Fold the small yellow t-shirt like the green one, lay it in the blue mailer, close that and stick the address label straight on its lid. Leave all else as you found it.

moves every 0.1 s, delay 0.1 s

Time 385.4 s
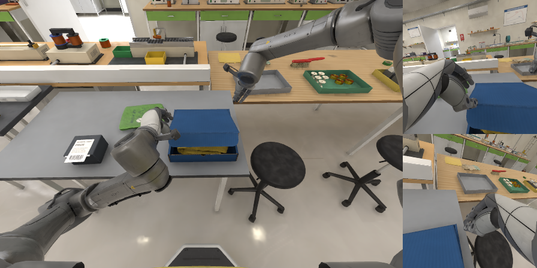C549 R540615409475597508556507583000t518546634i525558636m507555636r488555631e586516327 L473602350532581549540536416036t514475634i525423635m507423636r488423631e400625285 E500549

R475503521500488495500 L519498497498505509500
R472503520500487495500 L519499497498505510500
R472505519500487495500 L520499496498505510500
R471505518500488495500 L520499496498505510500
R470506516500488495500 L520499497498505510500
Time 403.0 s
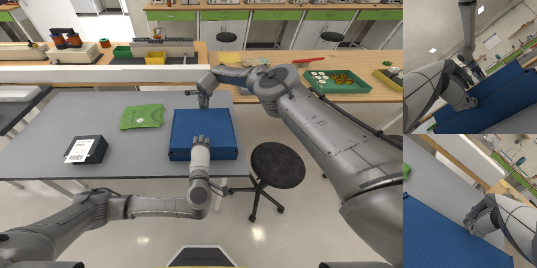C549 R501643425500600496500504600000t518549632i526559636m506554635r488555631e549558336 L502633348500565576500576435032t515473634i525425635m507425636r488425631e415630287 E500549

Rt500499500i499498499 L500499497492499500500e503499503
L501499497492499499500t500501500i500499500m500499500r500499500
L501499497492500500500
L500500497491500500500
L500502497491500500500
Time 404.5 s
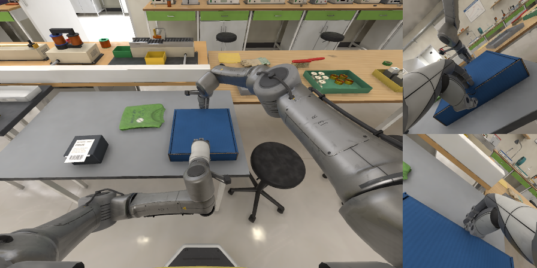C549 R501643425500600496500504600000t518548632i526559636m506554635r488555631e549557336 L502639345500591541500541409034t515474634i525424635m507424635r488424631e420632287 E500549

L500501499499500500500
Ri500497499
Rt500500501
hold
L500501499
L500502499
L500503499
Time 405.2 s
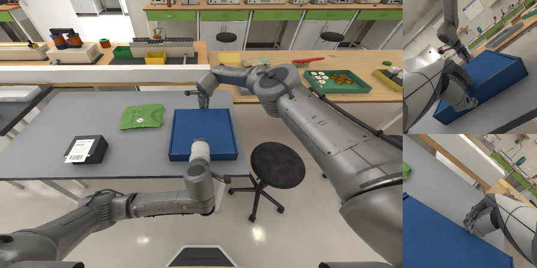C549 R501643425500600496500504600000t518548633i526559636m506554635r488555631e549557336 L502640344500591541500541409034t515474634i525424635m506424635r488424631e420632287 E500549

hold
L500502500
L500502500m501504499
hold
L500502499
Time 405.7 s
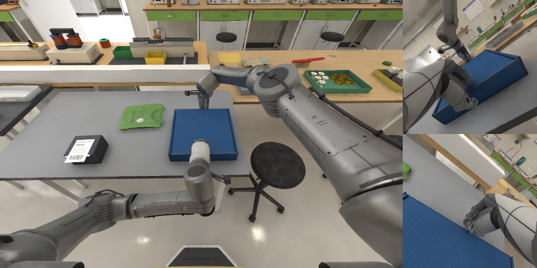C549 R501643425500600496500504600000t518548633i526559636m506554635r488555631e549558336 L502640344500591541500541409033t515474634i525424635m506424635r488424631e420632286 E500549

Lm500503500
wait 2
R501496500 L500495498501500500500
R501490502 L499488496502500500500
R500484504 L497480494503500500500m500499500
R500481503500500500500 L494478493504500500500
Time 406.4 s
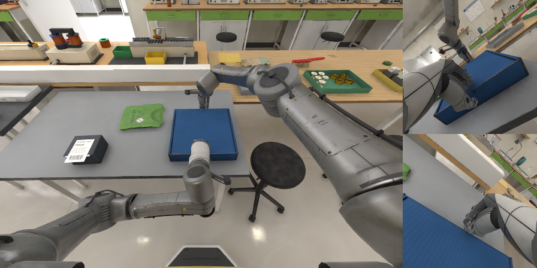C549 R501642425500600496500504600000t518548633i526559636m506554635r488555631e549557336 L501638343500591542500542409032t515474634i525424635m507427635r488424631e420632286 E500549

R500482500499500500500 L488482493506500500500m500497500e488495502
R501485498i499497499 L481487494507500500500e479494499
R500488497498500500500 L474491494507500500500e471494494
R500488496498500500500 L468492495507500500500e464493490
R501489495498500500500t500501499 L463493495507500500500e458490487
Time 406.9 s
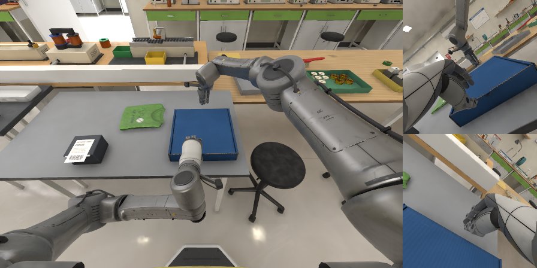C549 R501634426500600494500506600000t518548633i526559636m506554635r488555631e549553336 L493630341500586552500552414034t515474634i525424635m507424635r488424631e411630285 E500549

R501490495498500500500 L460495495507500500500e454486483
R500492494498500500500 L459496496508500500500e452483480
R501492494498500500500t500502500 L458497496508499500500e453480478
R501493494498500500500 L460499495507499501500e456478477
R501494494498500500500 L463500495507500501500e459476476
